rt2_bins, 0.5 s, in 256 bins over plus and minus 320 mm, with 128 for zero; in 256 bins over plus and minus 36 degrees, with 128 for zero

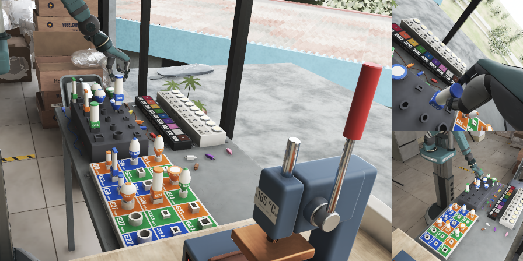R 52 584 286, 0 0 -100, 1 100 0, 15, tips 15 26 124, 15 67 125, 7 45 63. Base. Camera 1509 202 787, -81 41 -42, 41 91 10

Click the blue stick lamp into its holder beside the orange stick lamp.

0 128 128 128 128 128 128 254 128 128 128 128 128 128 128 128 128 191 128 128
